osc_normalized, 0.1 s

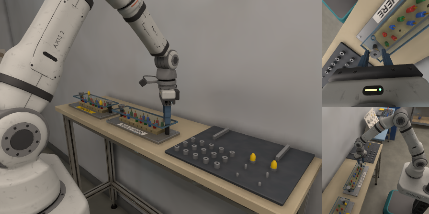R 557 122 74, 0 0 -100, 52 86 0, 37. Base. Camera 48 -515 373, 58 76 -29, 80 -61 -1

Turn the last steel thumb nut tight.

[0.000, 0.001, -0.004, 0.000, 0.001, 0.296, 0.33, 0.000, 0.000, 0.000]
